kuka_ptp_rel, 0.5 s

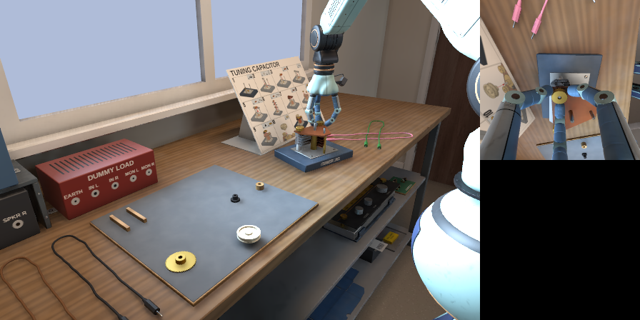R joints 29 38 89 5 47 -168, 475 -269 910, 0 0 -100, -73 69 0, 28, tips 0 -22 147, 20 11 146, -19 11 147. Torso joints 286. Base. Camera -57 641 1234, 64 -65 -40, -72 -69 -3

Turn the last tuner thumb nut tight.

PTP_REL {A1 0.00, A2 0.06, A3 -0.08, A4 -0.01, A5 0.04, A6 -1.18}
GRIP(18.4)
SET_thumb({thumb_x 0.0, thumb_y 1.9, thumb_z -1.2})
SET_index({index_x -6.2, index_y -3.1, index_z -1.2})
SET_middle({middle_x 4.4, middle_y -1.9, middle_z -2.4})
